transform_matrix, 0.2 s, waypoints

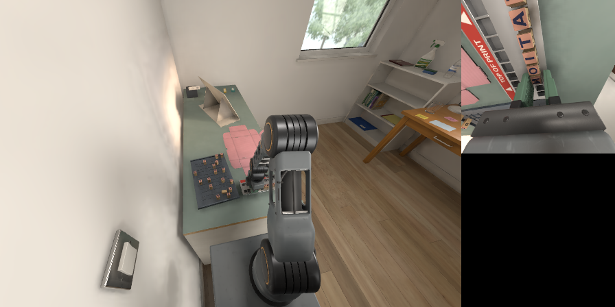R 421 -57 36, 1 0 -100, -100 -1 -1, 21. Base. Head -11 46. Camera 19 150 746, 68 -14 -72, -20 -98 0
matrix: 0.011 -1.000 0.006 0.421 -1.000 -0.011 0.000 -0.057 0.000 -0.006 -1.000 0.036; gripper: 0.021
base: 0.000 0.000 0.000
head: -0.201 0.800

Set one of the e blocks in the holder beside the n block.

matrix: 0.011 -1.000 0.005 0.421 -1.000 -0.011 0.000 -0.057 0.000 -0.005 -1.000 0.046; gripper: 0.029
head: -0.202 0.798
